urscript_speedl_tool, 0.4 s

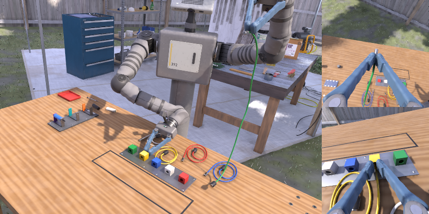R 2 682 932, -56 39 -73, -80 0 61, 7. L 259 86 725, -48 62 -63, -80 0 61, 0. Camera 712, 4 44 90, 100 -9 0

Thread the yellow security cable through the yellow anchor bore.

speedl(in_tool([0.012, 0.001, -0.016, 0.00, -0.09, 0.00]), a=5) # right
rq_move(214) # right
speedl(in_tool([0.000, 0.000, 0.000, 0.00, 0.00, 0.00]), a=5) # left
rq_move(255) # left
